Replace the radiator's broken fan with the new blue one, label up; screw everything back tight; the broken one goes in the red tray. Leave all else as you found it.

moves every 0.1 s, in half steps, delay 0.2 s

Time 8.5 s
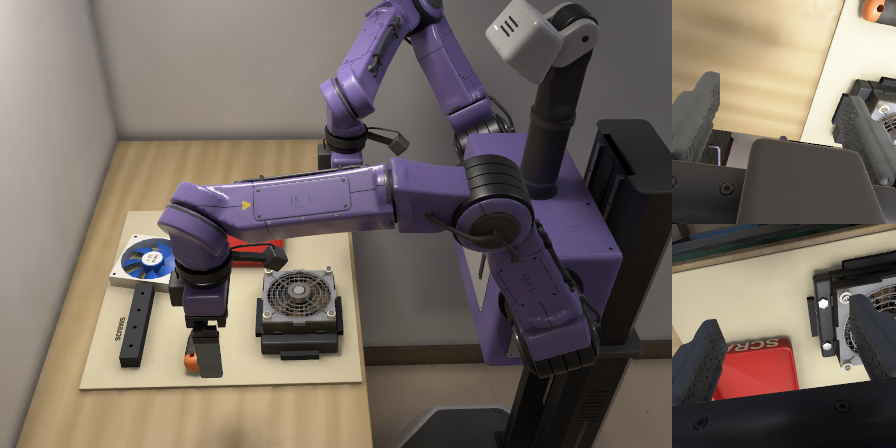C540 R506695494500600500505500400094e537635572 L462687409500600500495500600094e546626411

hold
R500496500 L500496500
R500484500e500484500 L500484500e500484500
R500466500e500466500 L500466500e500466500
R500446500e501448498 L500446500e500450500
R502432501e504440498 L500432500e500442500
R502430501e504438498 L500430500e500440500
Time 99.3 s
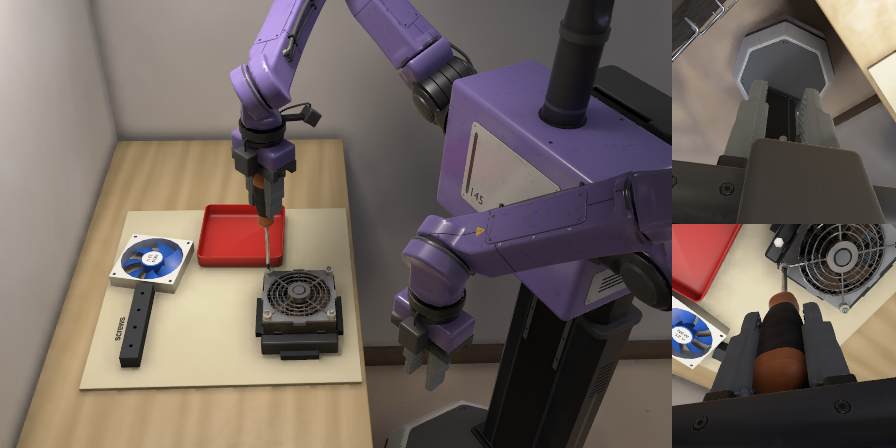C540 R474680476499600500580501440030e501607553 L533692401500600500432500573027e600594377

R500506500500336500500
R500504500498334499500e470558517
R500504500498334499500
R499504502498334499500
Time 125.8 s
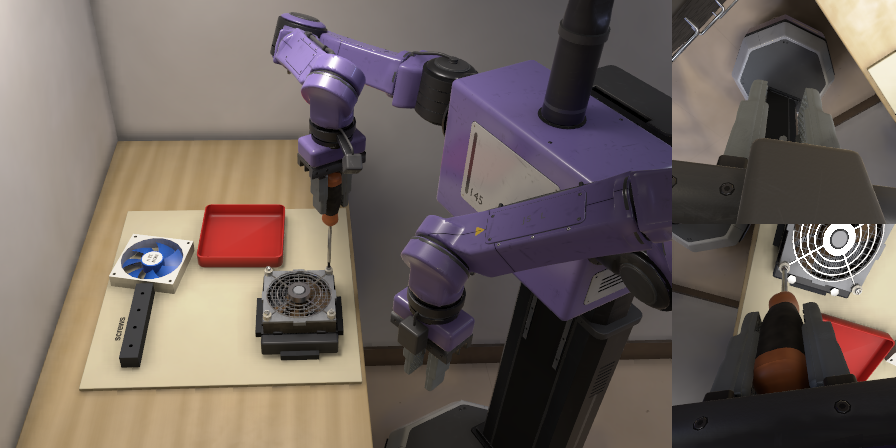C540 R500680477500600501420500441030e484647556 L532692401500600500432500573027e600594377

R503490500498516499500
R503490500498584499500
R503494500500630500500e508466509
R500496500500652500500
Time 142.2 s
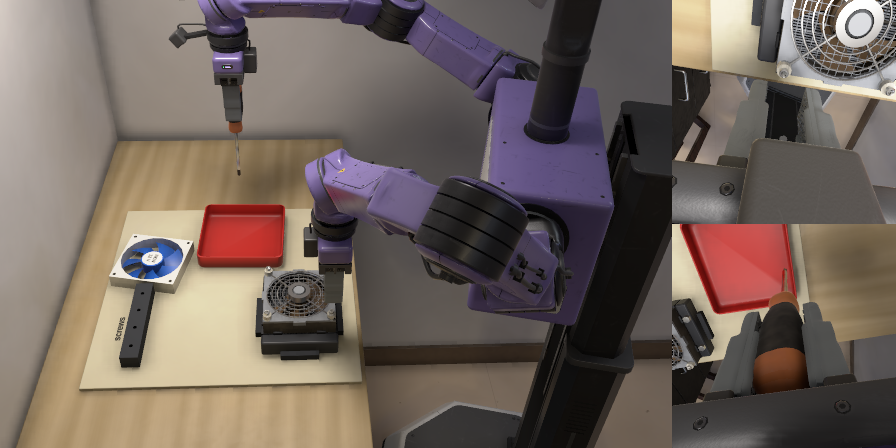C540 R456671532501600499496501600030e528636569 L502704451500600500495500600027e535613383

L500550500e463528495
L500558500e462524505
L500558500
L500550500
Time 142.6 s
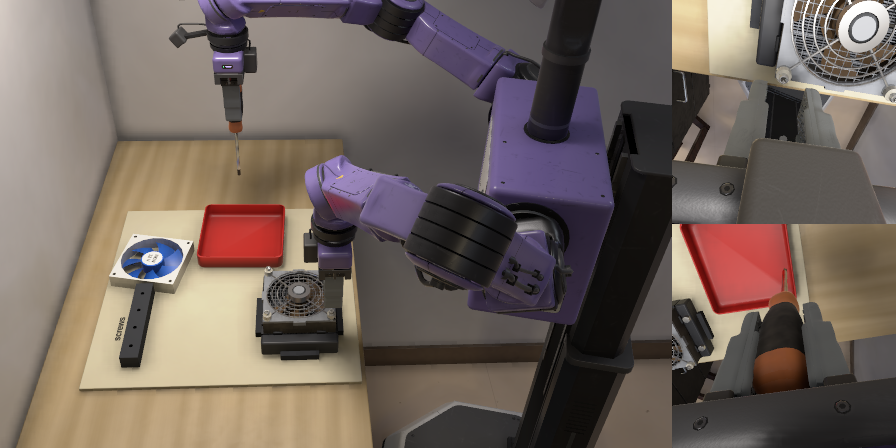C540 R456671532501600499496501600030e528636569 L502708451500600500495500600027e532615382

hold
L501518498
hold
L501502498500500500482
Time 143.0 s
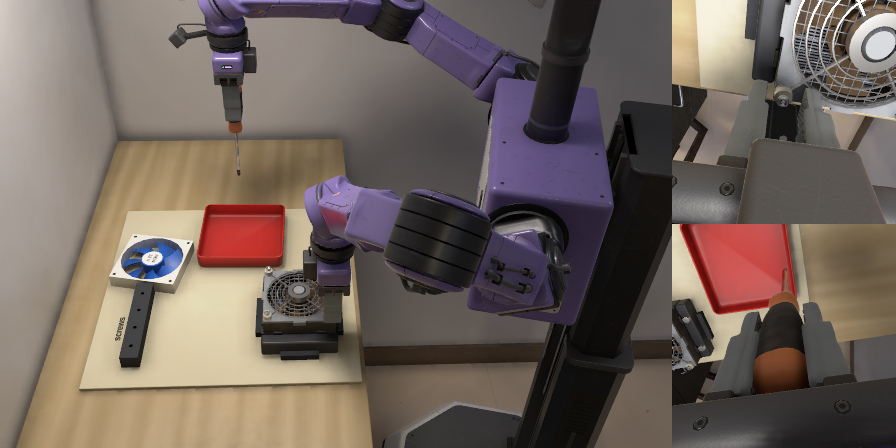C540 R456671532501600499496501600030e528636569 L502716451500600500494500600027e527617384

hold
hold
hold
L500498500
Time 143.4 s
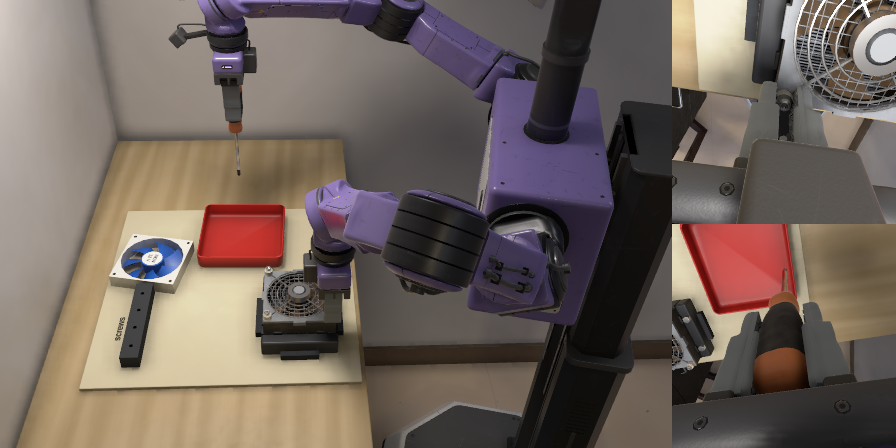C540 R456671532501600499496501600030e528636569 L502717451500600500494500600013e527617384

L500492500
L500486500
L502486501
L502488501
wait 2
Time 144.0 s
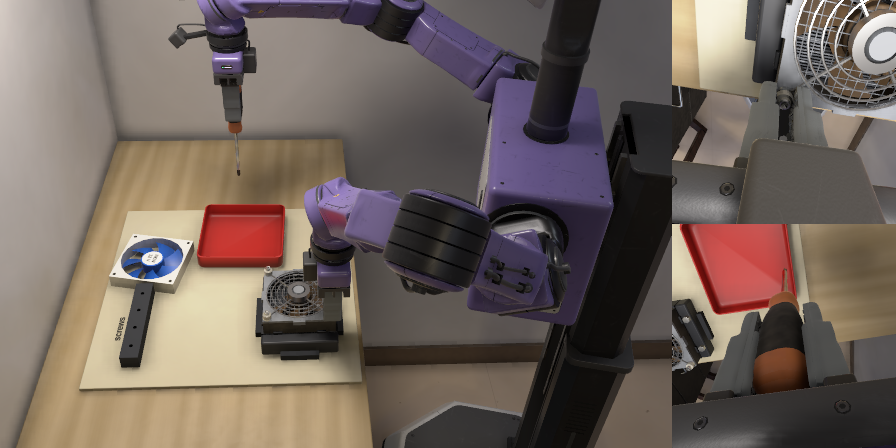C540 R456671532501600499496501600030e528636569 L502716451500600500494500600013e527617384

hold
hold
L501502498
L501508498
L501510498
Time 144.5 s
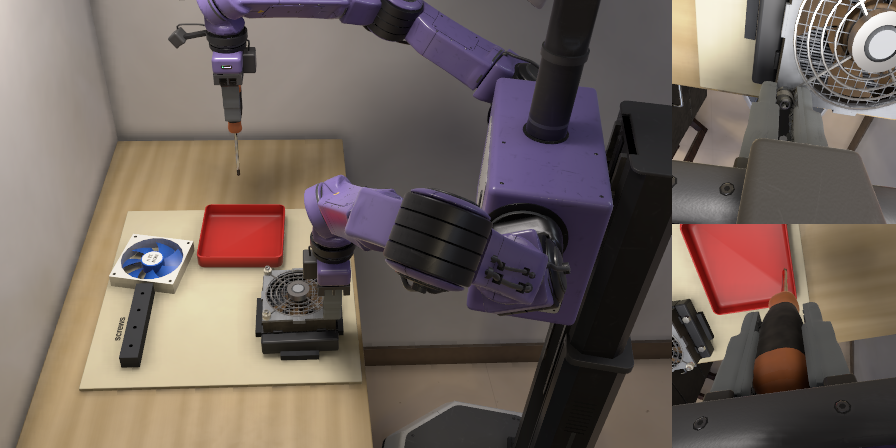C540 R456671532501600499496501600030e528636569 L502715451500600500494500600013e528617384

hold
hold
hold
hold
L502500501500500500511
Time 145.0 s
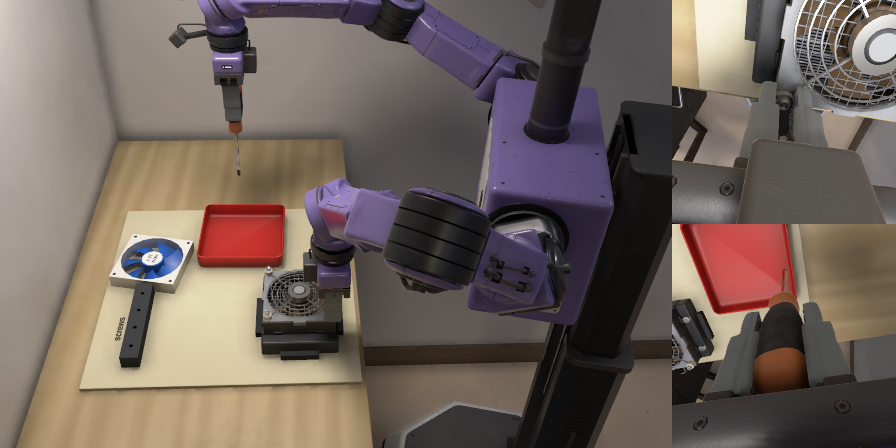C540 R456671532501600499496501600030e528636569 L502716451500600500494500600013e527617384

hold
L502500501
hold
hold
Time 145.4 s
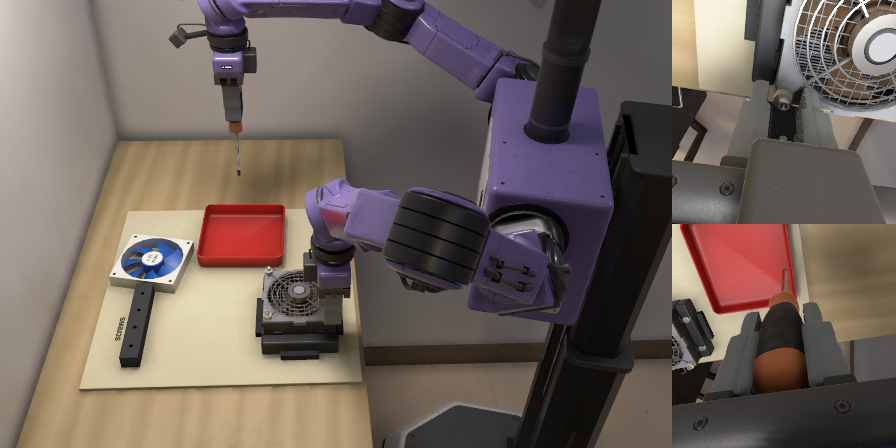C540 R456671532501600499496501600030e528636569 L502716451500600500494500600024e527617385

L500492500
L500486500500508500496
L500486500500546500500e498520477
L500490500500588500500e487540466
L500496500500626500500e480556459
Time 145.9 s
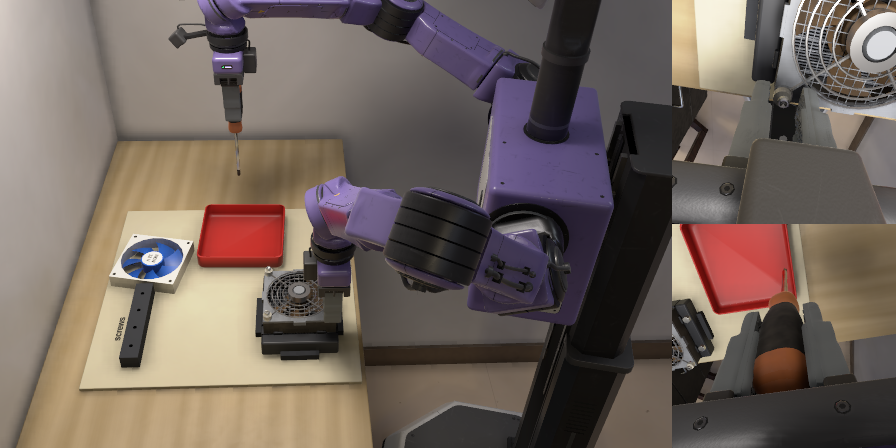C540 R456671532501600499496501600030e528636569 L502715451500600500496500600020e527617384

L498500499500642500500
L498500499500650500500e480558465
L500500500500644500500
L500500500500608500500
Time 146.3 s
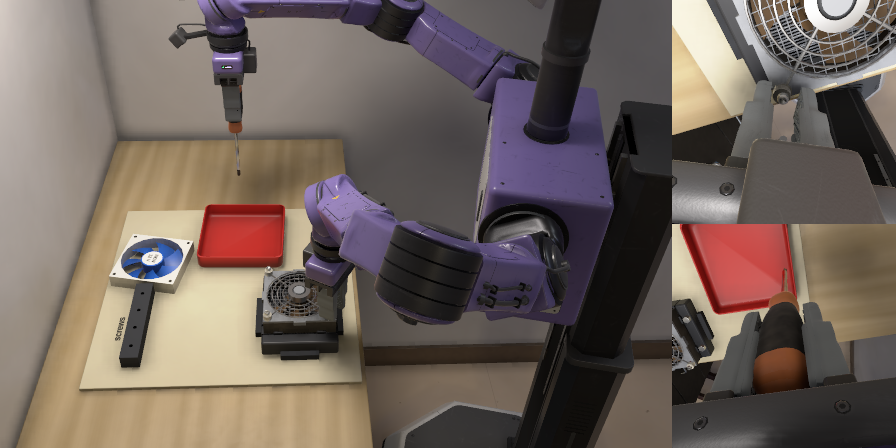C540 R456671532501600499496501600030e528636569 L502715451500600500554500584020e525623379

hold
hold
hold
hold
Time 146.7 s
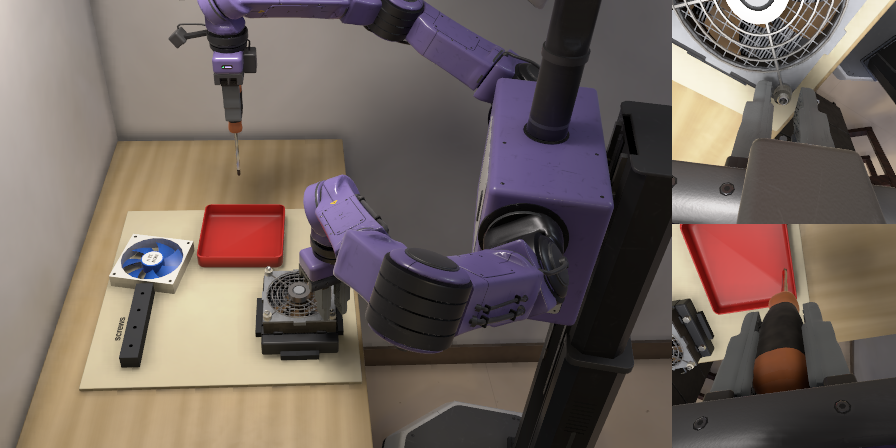C540 R456671532501600499496501600030e528636569 L502715451500600500591500542020e523630376

L502500501500500500487
hold
hold
hold
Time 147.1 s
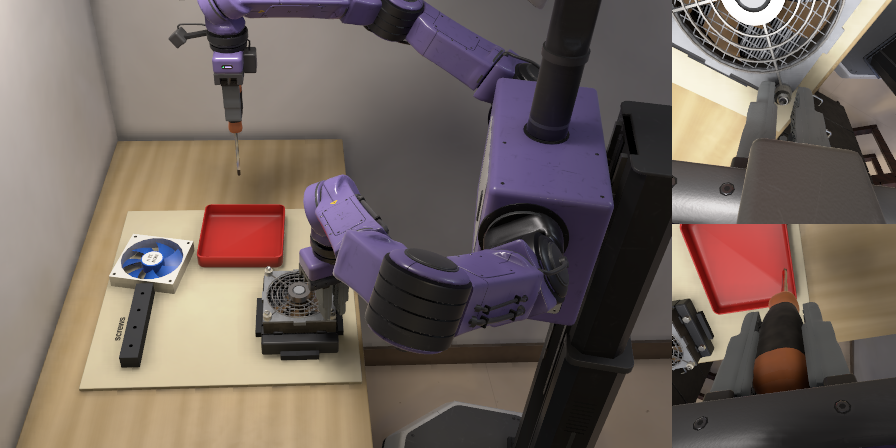C540 R456671532501600499496501600030e528636569 L502715451500600500591500541008e523630376

L501500498500492500500
L501500498500456500500e505490504
L501500498500412500500
L501500498500376500500e513458522
L501500498500358500500
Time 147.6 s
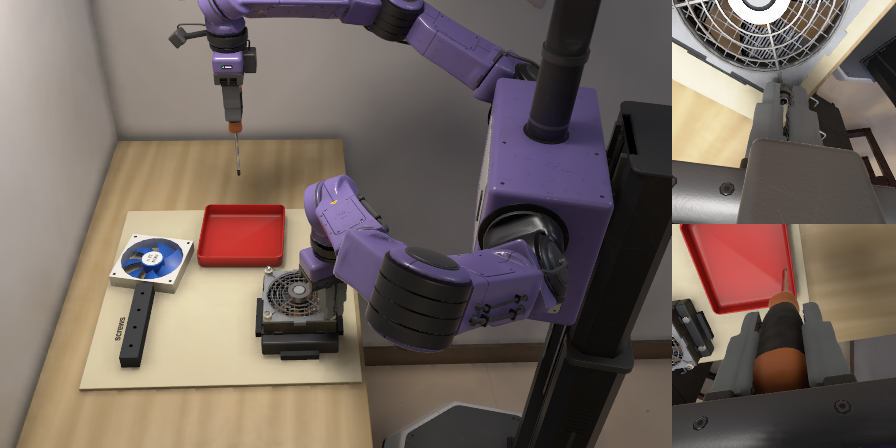C540 R456671532501600499496501600030e528636569 L502715451500600500587500549008e523630376

L501500498500350500500e520444535
L501500498500348500500
L501500498500348500500e527440546
L501500498500348500500
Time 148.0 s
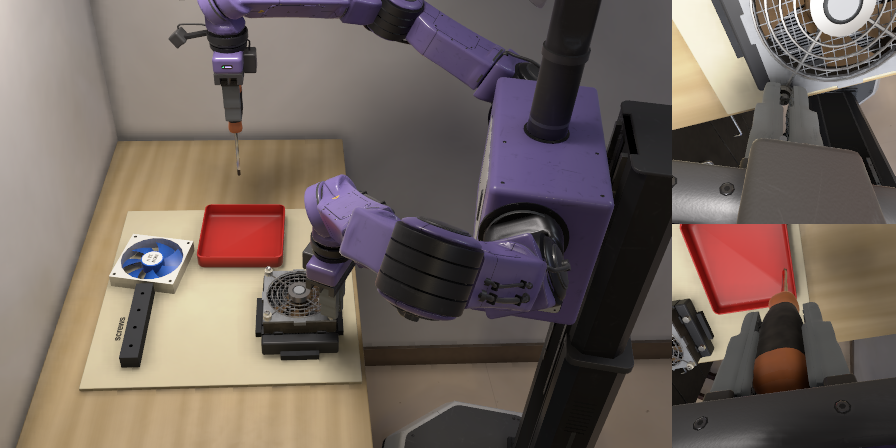C540 R456671532501600499496501600030e528636569 L502715451500600500532500595008e525623380

L501500498500348500500e532438558
L501500498500348500500
L501500498498348499500e536440569
L501500498498356499500
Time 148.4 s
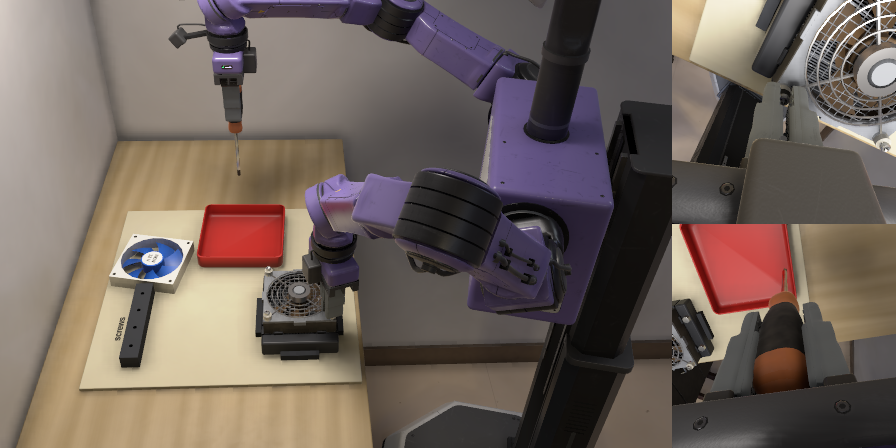C540 R456671532501600499496501600030e528636569 L502715451500600501454499589008e530613387

L501498498498392499500
L501498498499436502512
hold
hold
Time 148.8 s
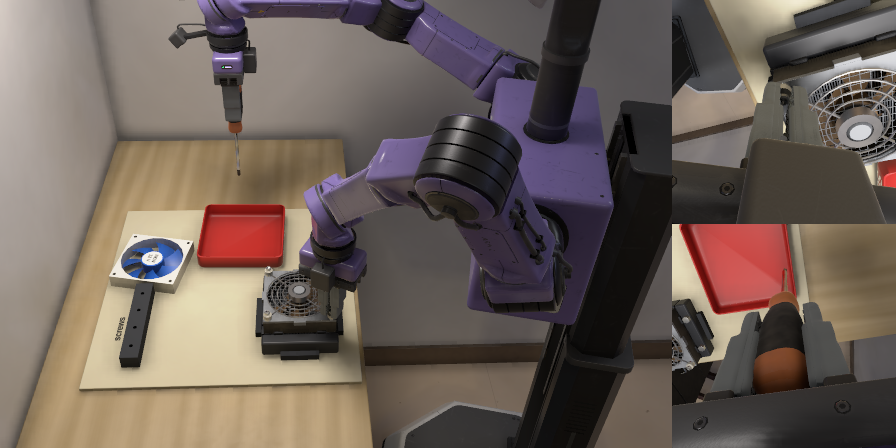C540 R456671532501600499496501600030e528636569 L502715451500600500407500538008e535604397

L500500500
L500500500500508500506e492506491
L499500502500546500500e482520469
L502500501501588498500
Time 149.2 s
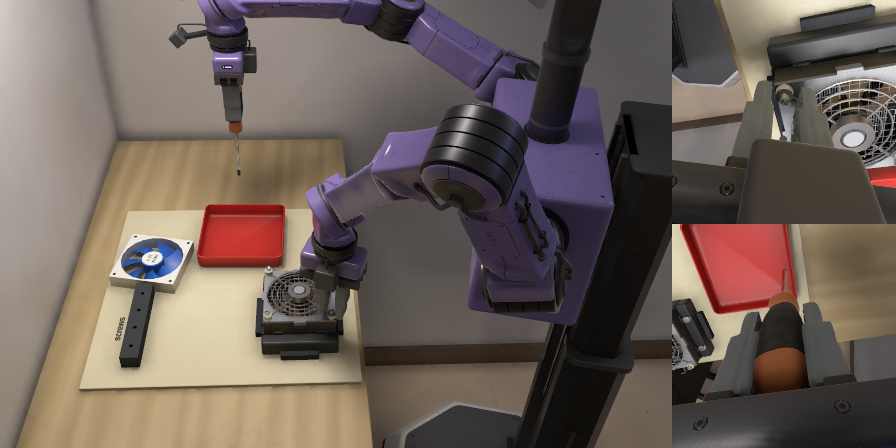C540 R456671532501600499496501600030e528636569 L502715451500600500405500531026e537603400

L500500500500624500500e465552433
L501502498500642500500
L498500499500650500500e462566431
L500500500500644500500
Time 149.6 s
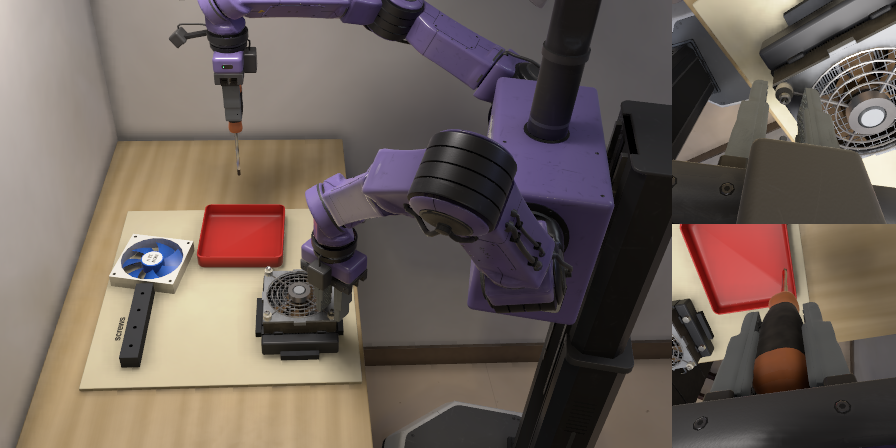C540 R456671532501600499496501600030e528636569 L502714451500600500427500568026e533607394

L500500500500606500500
L500500500500562500500
hold
hold
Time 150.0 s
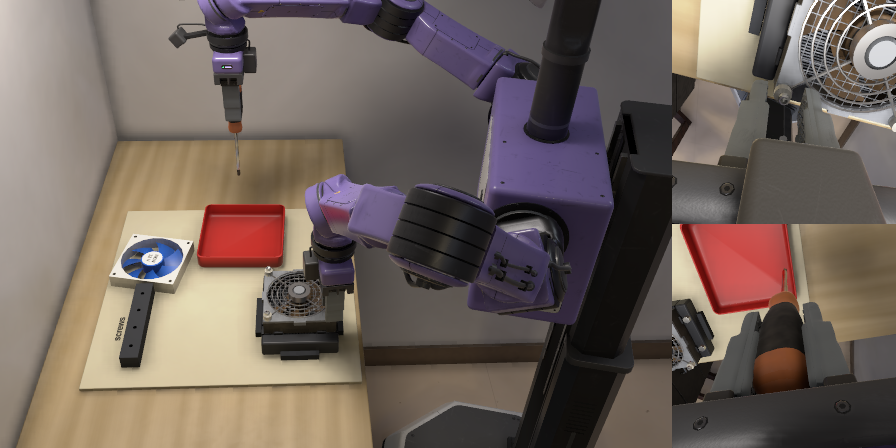C540 R456671532501600499496501600030e528636569 L502715451500600500488500599026e528616384

hold
hold
L500508500500500500500e494506498
L500514500e492508501
Le492508501
